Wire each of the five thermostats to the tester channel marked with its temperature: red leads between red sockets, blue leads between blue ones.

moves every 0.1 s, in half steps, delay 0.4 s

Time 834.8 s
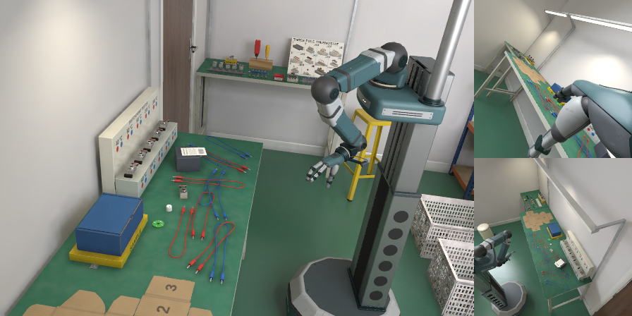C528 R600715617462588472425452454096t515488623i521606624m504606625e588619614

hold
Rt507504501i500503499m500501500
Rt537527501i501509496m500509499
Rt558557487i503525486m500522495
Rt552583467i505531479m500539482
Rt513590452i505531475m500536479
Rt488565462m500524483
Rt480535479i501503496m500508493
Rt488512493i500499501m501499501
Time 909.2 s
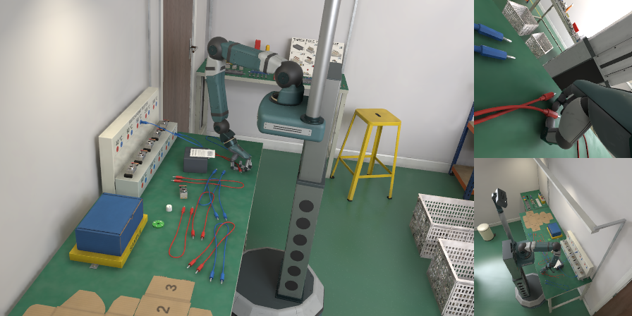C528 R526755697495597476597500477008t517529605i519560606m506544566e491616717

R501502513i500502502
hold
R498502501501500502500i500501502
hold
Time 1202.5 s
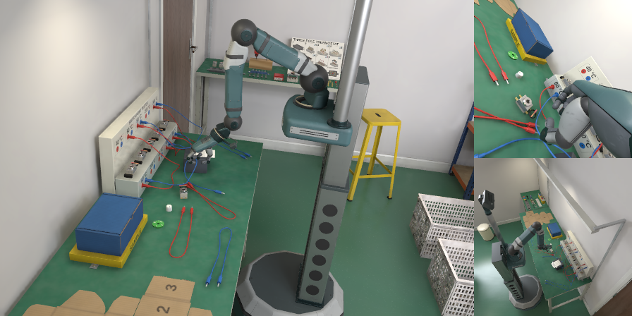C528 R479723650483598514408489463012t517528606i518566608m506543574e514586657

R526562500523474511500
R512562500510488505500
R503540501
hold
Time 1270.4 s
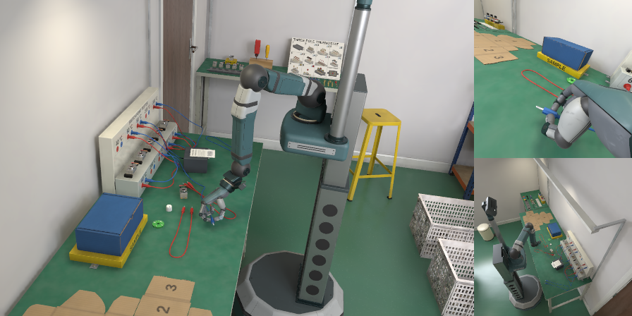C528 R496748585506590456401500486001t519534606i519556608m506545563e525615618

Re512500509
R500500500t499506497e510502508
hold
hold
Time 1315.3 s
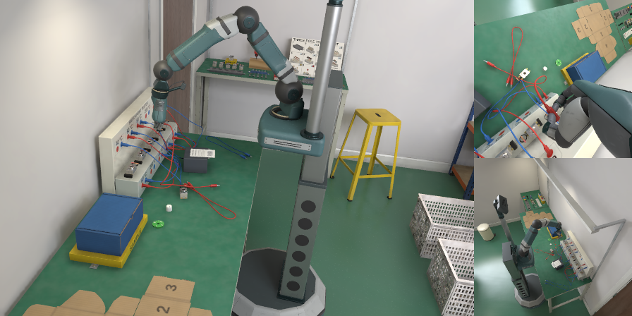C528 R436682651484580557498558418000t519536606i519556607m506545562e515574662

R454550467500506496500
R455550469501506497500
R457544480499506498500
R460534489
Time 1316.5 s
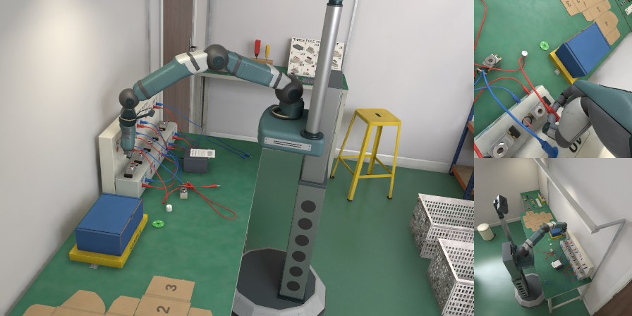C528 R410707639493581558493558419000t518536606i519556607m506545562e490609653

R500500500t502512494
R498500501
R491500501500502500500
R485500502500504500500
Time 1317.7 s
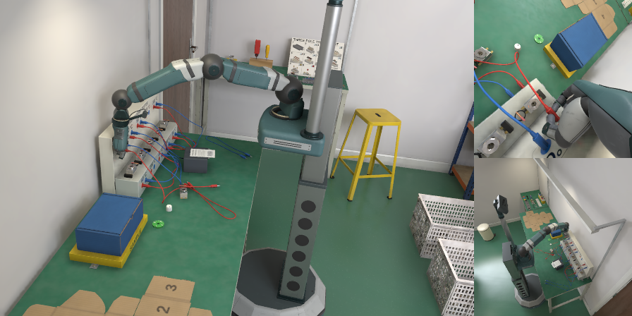C528 R403708640495581558490557419001t518535607i519555608m506545562e486618654

R498498501499500503500t501515493i503486490
R498498501499492510500t501514493
R498498501498484520500t501513494i503487491
R500498500497480525500
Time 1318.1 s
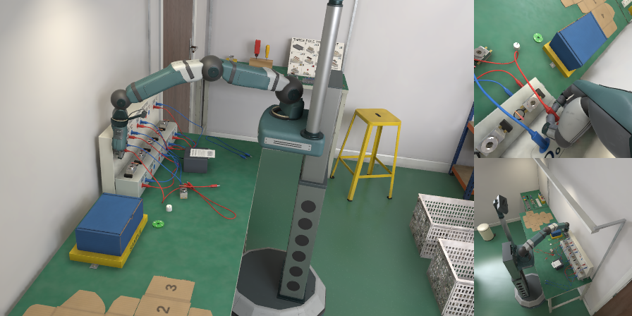C528 R402708640495581558490557419000t519535606i519555607m506545562e486620654

R502496499498478527500t501512494
R502496499500478526500t501511495i503488492
R502496499501480525500t501510496i503489493
R501496497501488516500t501509496
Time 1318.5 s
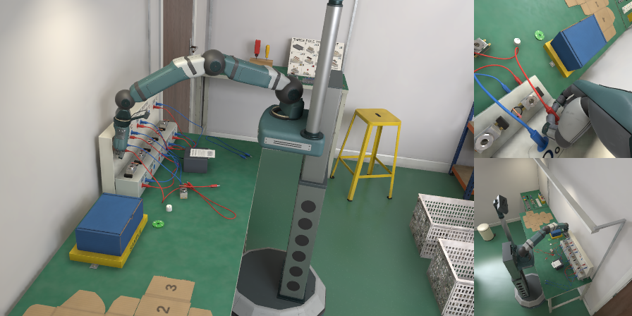C528 R402708640486581557490556418000t519535606i519555607m506545563e487614654

Ri503489493
Rt501508496i503490493
R500498500i502490493
hold
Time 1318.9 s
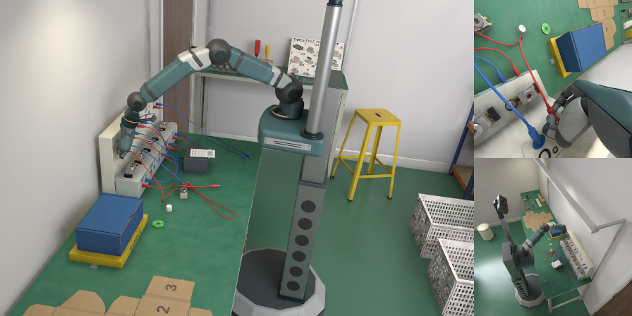C528 R401708640461576552493554416001t518535607i518556608m506545563e492604655

hold
hold
hold
Rt500508497
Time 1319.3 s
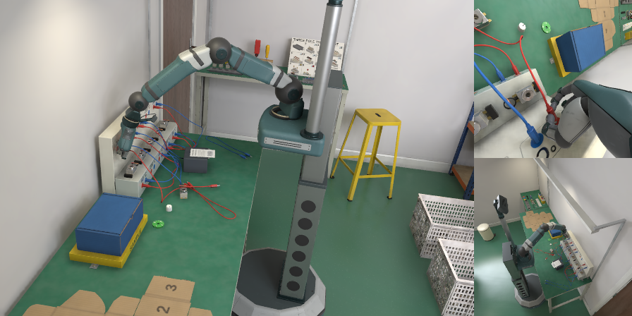C528 R401708640460576552493554416001t519534606i520556608m506545563e492602655

hold
Rt500504499i501494497
Rt500501500i500499500
Rt500498500i500502500
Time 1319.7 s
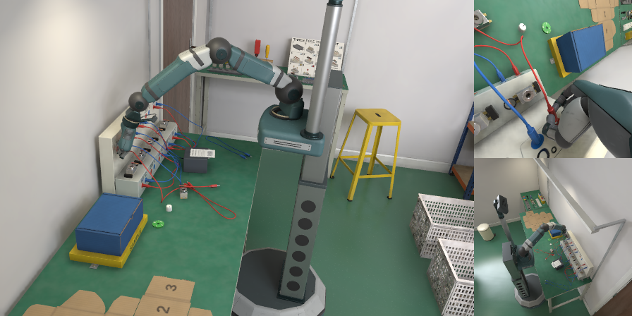C528 R401708640460576552493554416001t518534606i519556608m506545563e492603655

Rt500496499i499504499
Rt500495500i499505499
Rt500496500
Rt500500501i500504500m500499504
Rt500501500i500502500m500499506
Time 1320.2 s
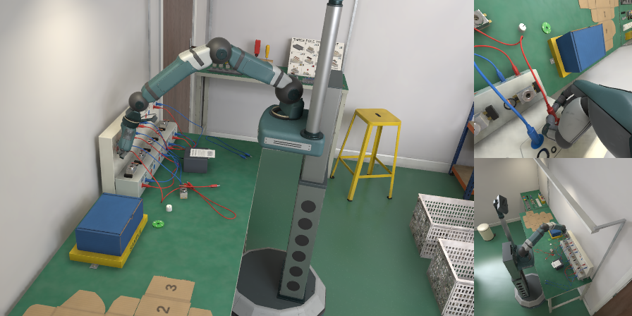C528 R401708640460576552493554416003t518533607i518557609m506545563e492602655

R504500500
R514502500498504504500m500500506
R522502498496506505500m500500506
R527500498496506505500
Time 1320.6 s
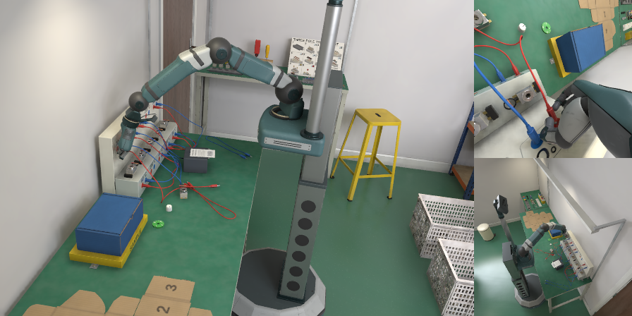C528 R401708640460576552493554416010t518529607i518562608m506545563e492602655

R522500498496504505500
hold
Rm500500501
hold
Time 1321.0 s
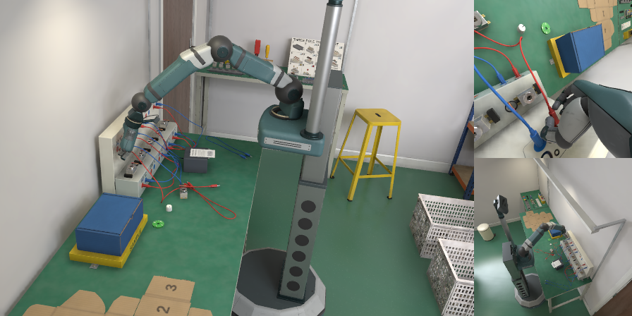C528 R403708640460576552490552415009t518530607i518563608m506544571e494600655

hold
Rt499505500i500495500
hold
R500502500t500505500
Ri500495500
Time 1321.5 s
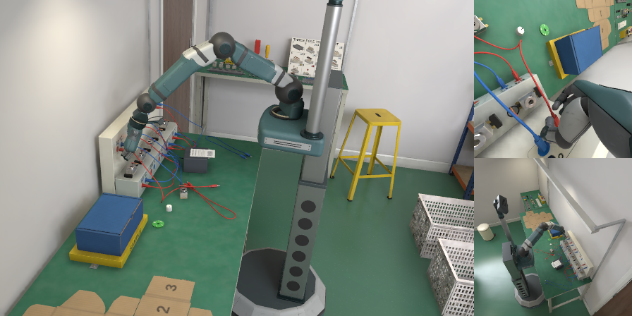C528 R406708640459576551487551415009t518530607i518563608m506544574e495598655

Ri500495500
Rt500498500i501495500
Rt500496500i501495500
Rt500501498i501497498
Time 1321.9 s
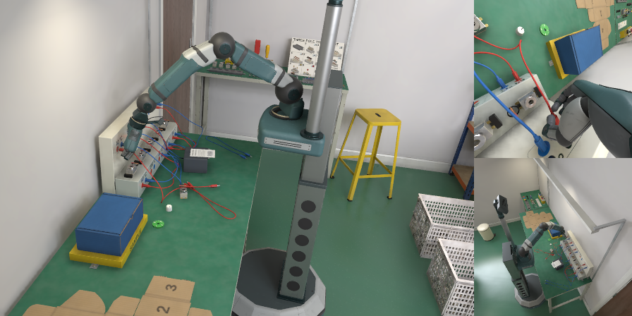C528 R406708640459576551487551415002t517535607i518559608m506544574e495598655

Rt501510495i502492495m500500497
Rt502517491i503487490
Rt502518490i502486490m500500497
Rt502515492i502487492m500500497
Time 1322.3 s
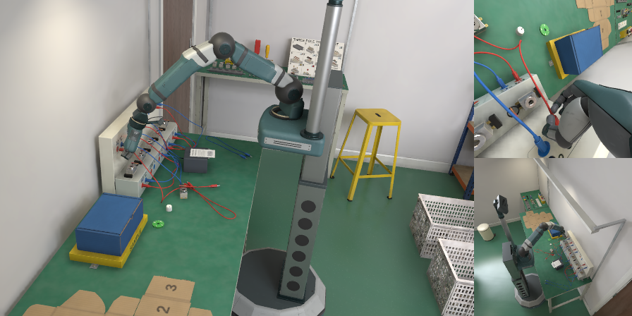C528 R406708640459576551487551415000t518533607i519553608m506544574e495598655

Rt501511495i501490495m500500497
Rt501507497i501494497m500500497
Ri501493497m500500497
Rt501508496i501493496m500500497
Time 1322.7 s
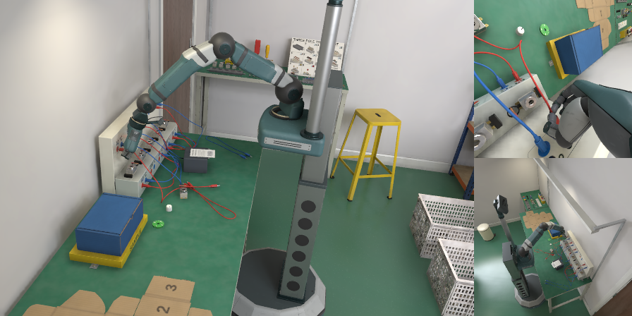C528 R406708640459576551487551415000t518537605i520552606m506544571e495598655

R494500501m500500497
R484500505500502500500
R475500506t501509496i499492495m500500497
R469500507500502500500t501511495i498491494m500501498
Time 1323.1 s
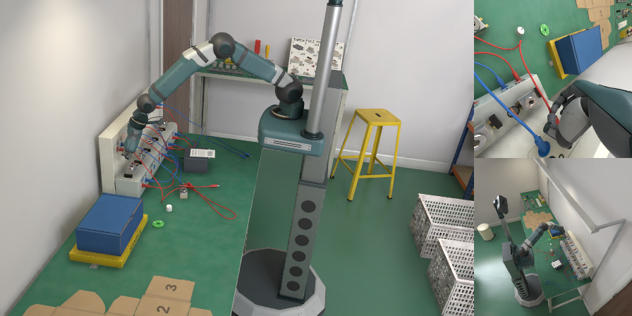C528 R406708640459576551487551415000t517537606i519552608m507544567e495598655

R468498506t501512494i499489493m500501498
Rt500514493i501486491
Rt501515492i503485491
R480498505498502501500t501517492i503484490
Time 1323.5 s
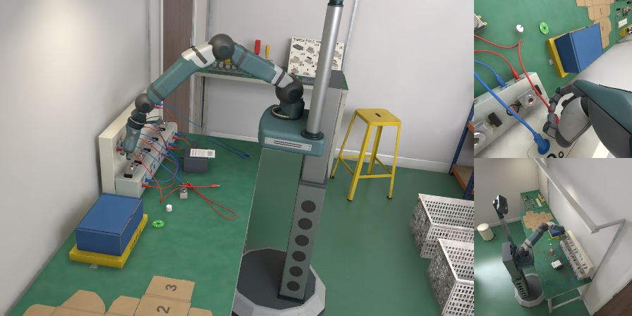C528 R404708640460576551487551415000t519537605i522552607m507544564e494599655

R483498506
R486500504i503484490
R491500501
R497502499500498500500
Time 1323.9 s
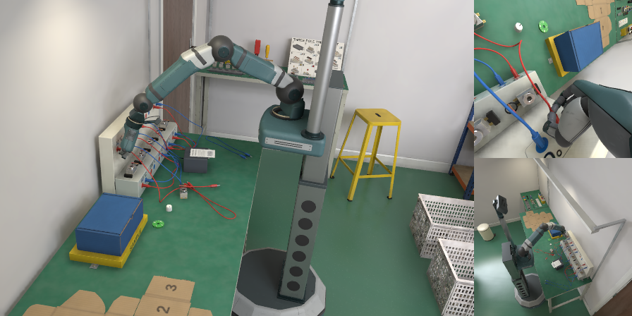C528 R403708640460576552487551415000t519538604i519552607m507545563e493601655

R499502498
R499502498500500500500
hold
hold
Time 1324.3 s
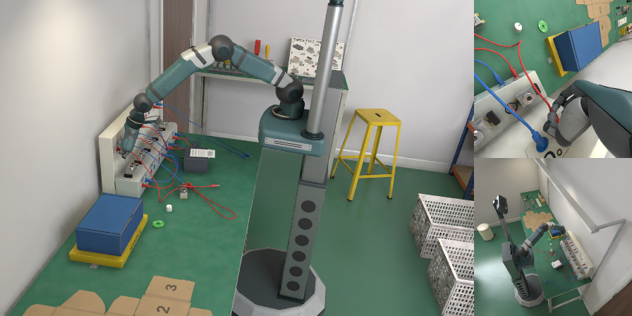C528 R403708640460576552486551415000t519539605i519553607m507545563e493600655

Rt501514492i503485490
Rt500505497i501495495m500499504
R498502501t499494500i499508499m500499506
Rt499489502i498514500m500499506
Rt499488504i498515501m500500508
Rt499491502i499509501
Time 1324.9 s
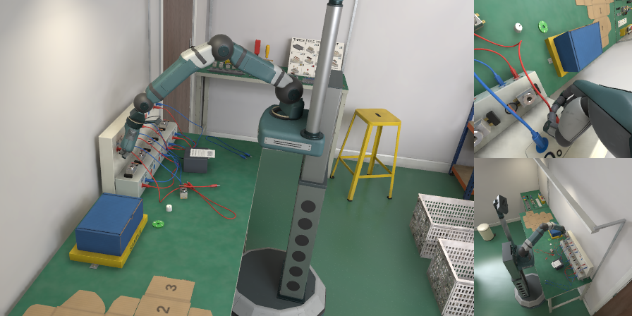C528 R404708640460576551487551415000t519538605i519552608m507545563e494600655

Rt500497500i500503500
Rt500500499i500499500
R502500499t500501499
R506500499
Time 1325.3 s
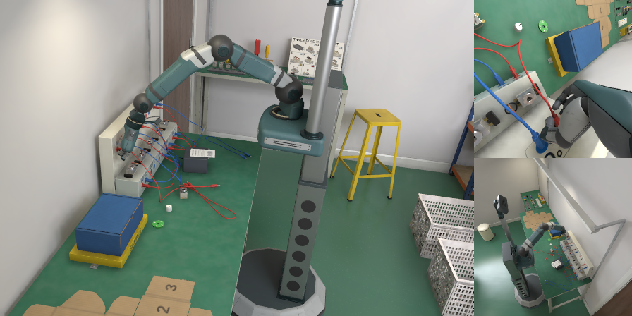C528 R403708640460576551487551415012t517528607i517566608m507543571e494600655

hold
R504500500
hold
hold
hold
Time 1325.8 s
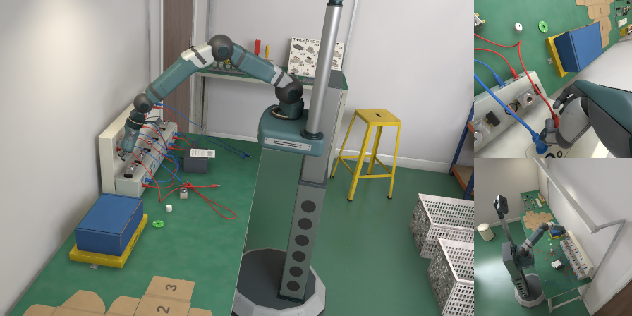C528 R404709640460576551487551415013t517527606i517567608m507544574e494600655

R506490494500498500500
R511480488500496500500
R515470486
R516466488500498500500
R521452492500498500500
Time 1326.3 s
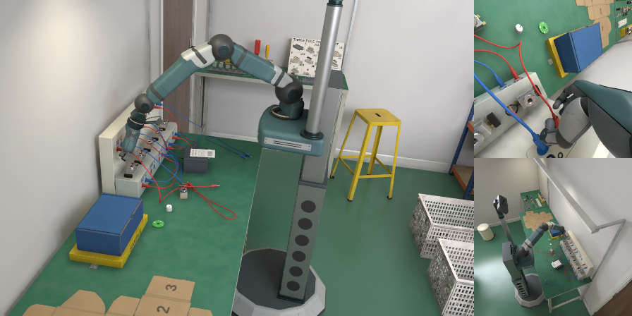C528 R404709640460576551487551415013t517527606i517566608m507544574e494599655

R526440493500498500500
R530434495500498500500
R526440496
R515464498
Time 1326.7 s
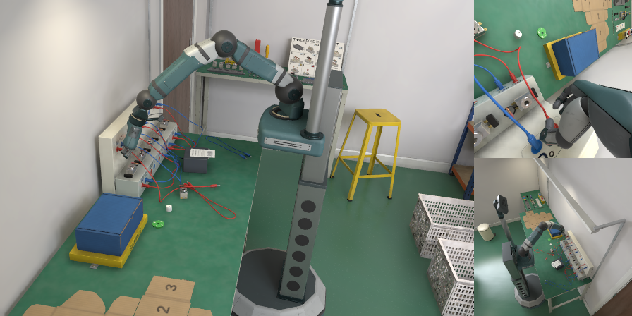C528 R407703637459576551489551415013t517527606i517566608m507544574e497595654

R504486500
hold
hold
B499500500
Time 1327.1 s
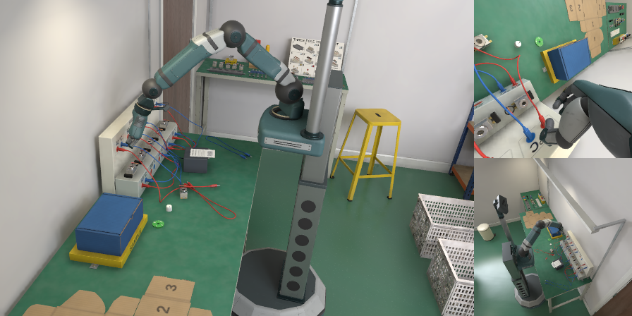C528 R412691636458576550490551414013t517527606i517566608m507544574e504585655

B490500500
B475500500
R504498500 B461500500
B457500500
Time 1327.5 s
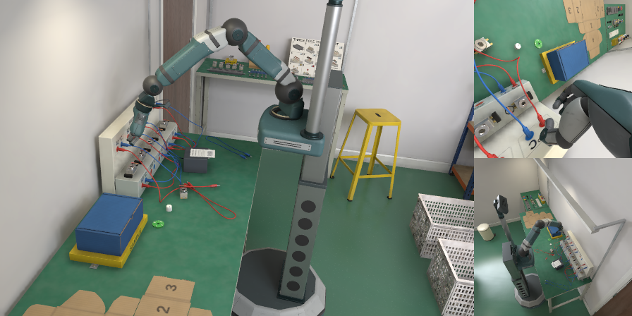C528 R413689636458576550490551414013t517527606i517566608m507544574e505584655

B463500500
B478500500
hold
hold
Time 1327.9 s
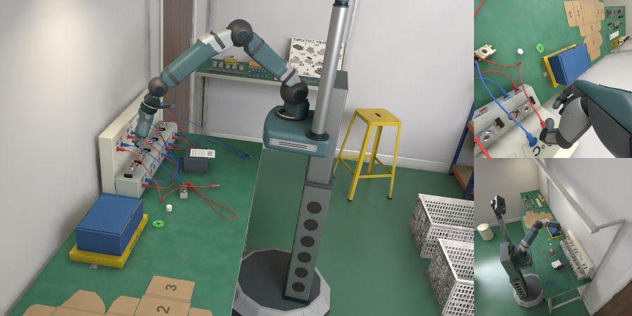C528 R421689634458576550490551414013t517527606i517566608m507544574e513584653

hold
hold
hold
hold
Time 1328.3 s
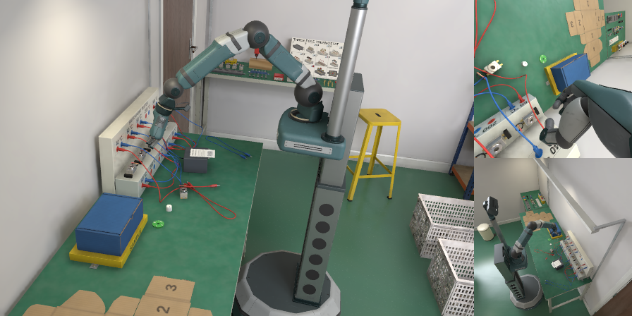C528 R432689632458576550490551414013t517527606i517566608m507544574e524584651

hold
hold
R506502501t500499500i500502500
R521512508496506500500t500498500
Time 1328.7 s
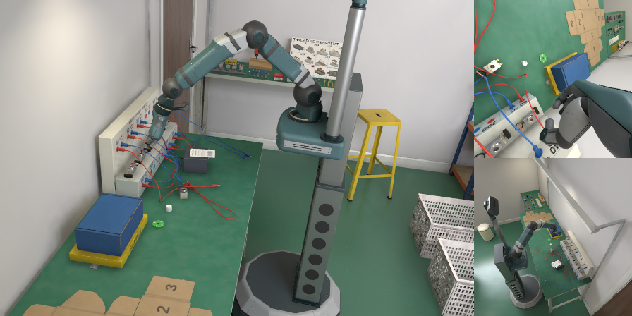C528 R431689632458576550490551414013t517527606i517566608m507544574e523584651

R541524517492516503500i500502500
R556530522485530502500
R562534525478544502500
R562536525472556503500
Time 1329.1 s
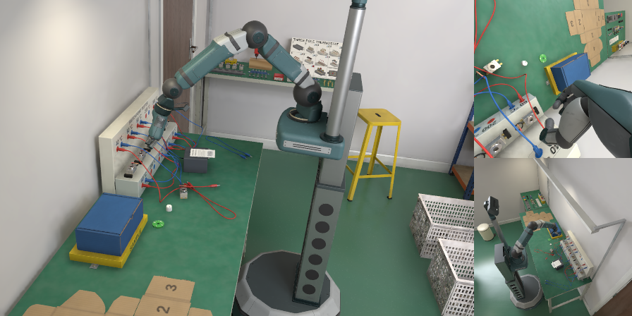C528 R432689632458576550490551414013t517527606i517567608m507544574e523584651

R561536526467562504500
R561536526464564503500
R556534526463564504500
R554534526462564503500
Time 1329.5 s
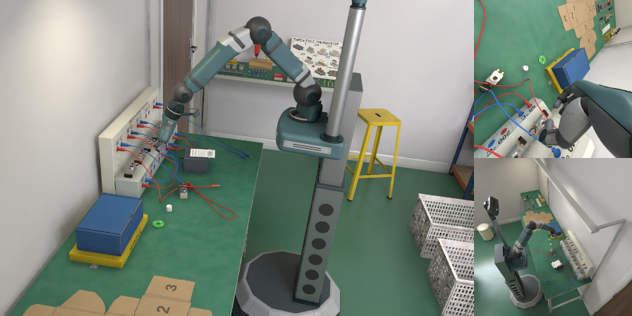C528 R442695636466580550472542414016t517525606i517569608m507544574e527580653

R552534527460564504500
R552534527458562505500
R552534527458560505500
R551534525458560505500
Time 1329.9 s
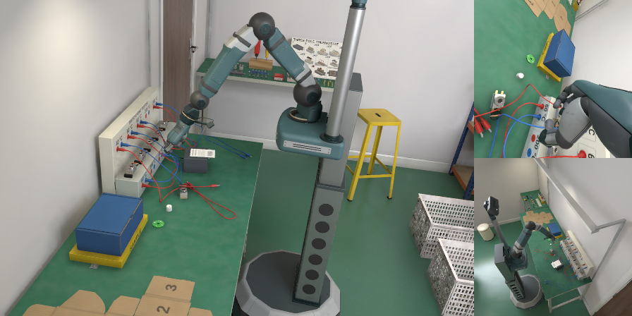C528 R455703641484591539435520427016t517525606i517569608m507544574e530577656

R550536528455560504500
R552538527454560505500
R553540528454558505500
R557542528453556508500
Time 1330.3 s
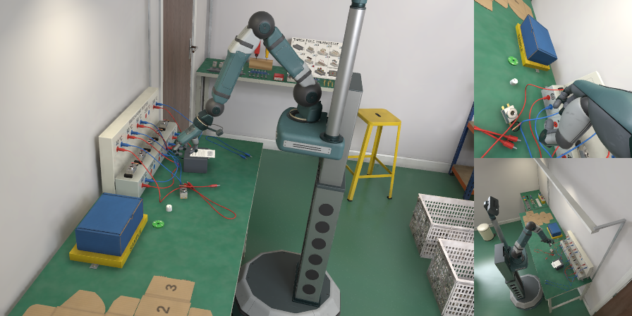C528 R466710645494599516409501459016t517525606i517569608m507544574e529577659

R557546528453556508500
R555554527450554507500
R545562526450552507500
R522572520455546507500
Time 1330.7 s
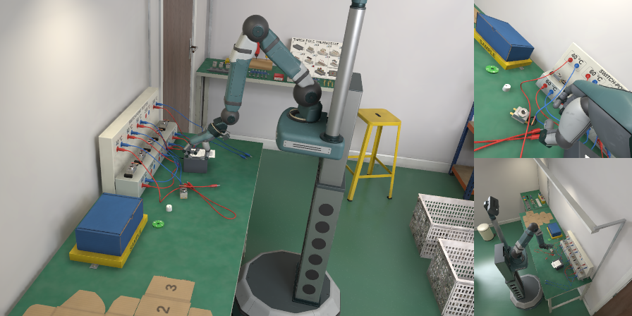C528 R476718649491599487400491502016t517525606i517569608m507544574e524582661

R498578513460538508500
R493576507475522506500
R495564503
R498538501498502501500
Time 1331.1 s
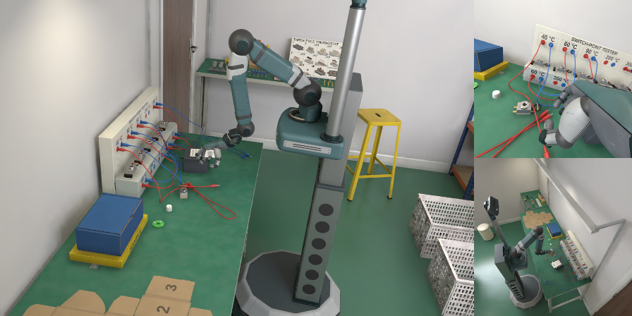C528 R487728653475589461410494542016t517525606i517569608m507544574e511598663

hold
hold
hold
R516514507
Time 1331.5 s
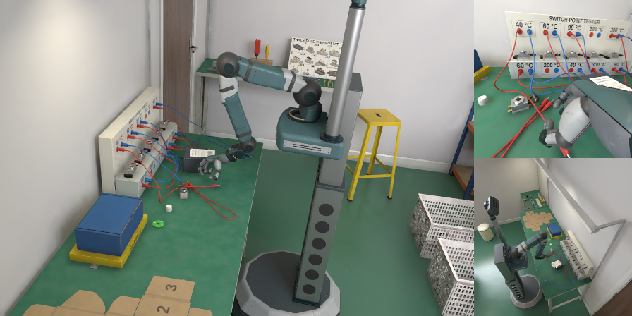C528 R486741654464579450419500558016t517525606i517569608m507544574e502619664

R531530512500502500500
R536538513500504500500
R533538512
R524536509
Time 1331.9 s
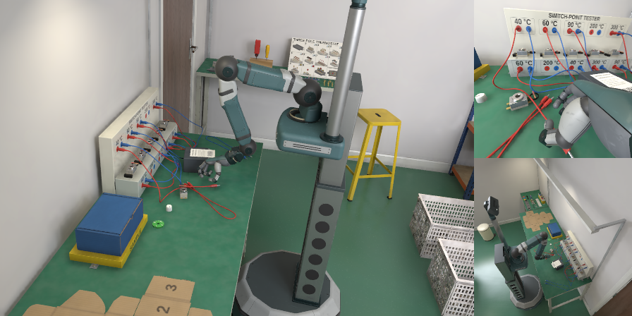C528 R486744654464579450419500558016t517525606i517569608m507544574e501622664

R515534505
R504520502
hold
hold
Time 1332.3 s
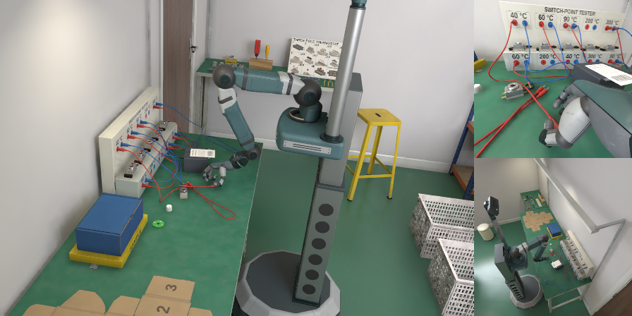C528 R492751656463579451420500560016t517525606i517569608m507544574e499631666

R500502500t500505500i500495500
hold
hold
Ri501495500
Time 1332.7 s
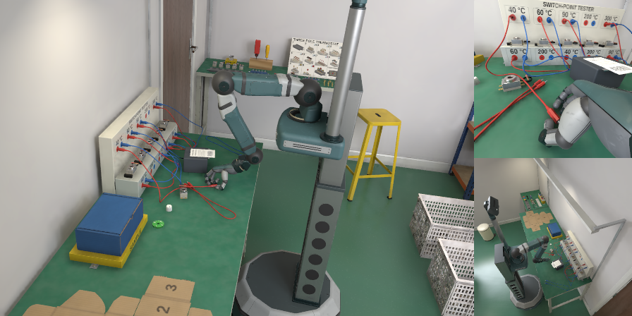C528 R494755657463579451420499560016t518525606i517569608m507544574e499637666

hold
R500502500499500498500t499497500i500496500
Ri500496500
Ri500496501
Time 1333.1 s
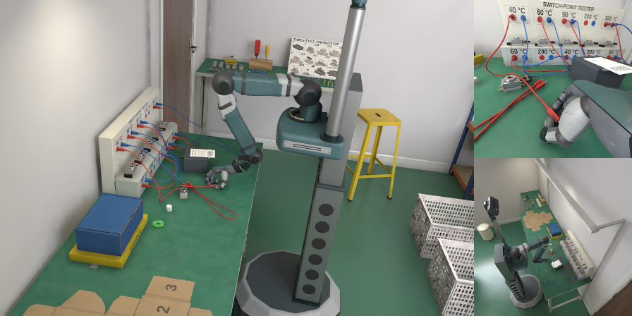C528 R494755657463579451420499560010t518529606i518564607m507544574e499637666

Ri500496501
Ri500496501
Ri501495500
Ri501495500
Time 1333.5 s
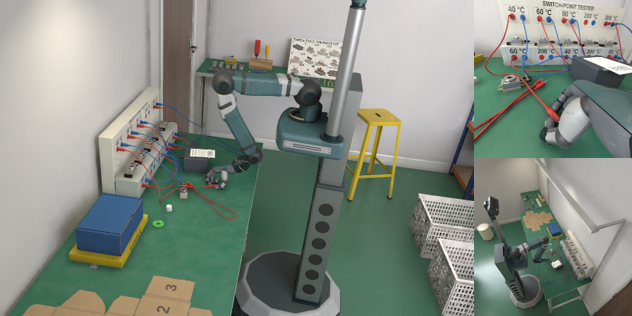C528 R494755657463579451420500560009t518528606i518560607m507544574e499637666

Ri501495500
Rt500502500i500499499
Rt500504500i500498498m500500498
Rt500506499i500497497m500500497
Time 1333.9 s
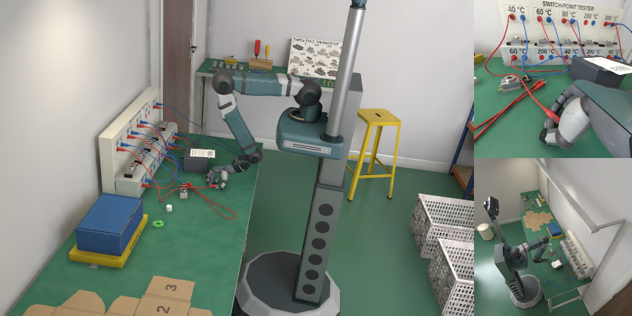C528 R494755657463579451420500560008t518527606i519555608m507544574e499636666

R500500500507494496500
R500500500519484488500t500505498i501494497m500500497
R499498498531472481500m500500497
R497498499540462477500t499502499i501494498m500500497
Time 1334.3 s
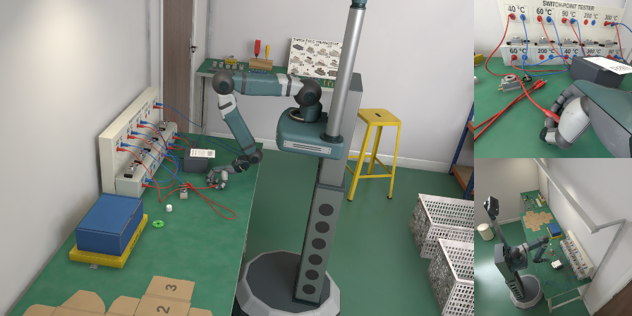C528 R494755657463579451420500560005t518529606i519554608m507544573e499637666

R497498499544454480500t499502498i501493497m500500497
R497498499544450484500t499502499i501494498m500500497
R498498497542448488500t500501499m500500497
R498498497542446493500t500499500i501496498m500500497
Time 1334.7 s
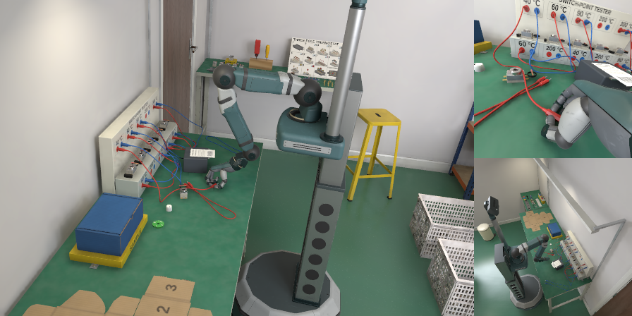C528 R494755657477588460413499549002t518532606i519554608m507544569e499631666

R498500497540444496500m500500499
R498500497540444501500
R501500497538444505500m500500502
R501500497539444509500
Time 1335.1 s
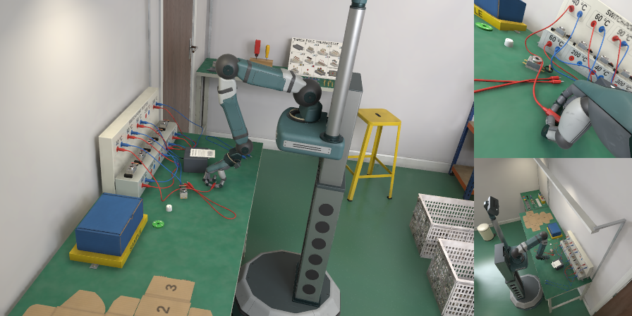C528 R495755658497599484401499515002t518532606i519555609m507544566e502620665

R501500497539444514500
R501500497538446516500t499502499
R502500499539448521500i500496498m500500499
R502502499540450527500t500503498i501495498m500501498
